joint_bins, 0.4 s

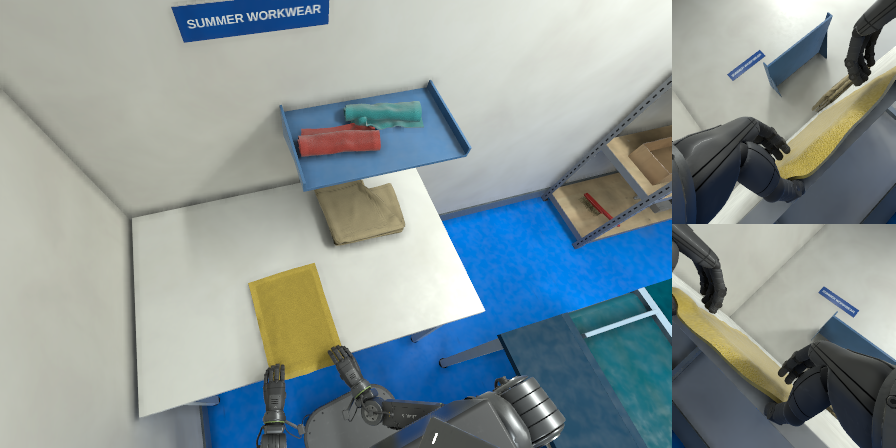R joints -10 11 -58 77 -105 -52 118, 338 14 9, 69 11 -71, 70 11 70, 35, tips 13 15 104, 17 64 106, 3 62 105, -11 63 102, -23 62 92. L joints -25 24 -18 85 6 28 8, 363 187 9, 66 -26 -71, -66 27 -71, 36, tips 13 -13 105, 18 -62 105, 3 -62 105, -10 -62 102, -23 -65 92. Torso joints 870. Base. Camera 232 129 1214, 40 -24 -88, -42 -91 6

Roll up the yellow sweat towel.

126 130 130 135 131 130 122 64 128 132 128 128 121 128 128 123 128 128 123 128 128 123 128 124 130 130 136 129 124 128 66 128 122 128 128 133 128 128 133 128 128 133 128 128 133 128 128 128 128 128
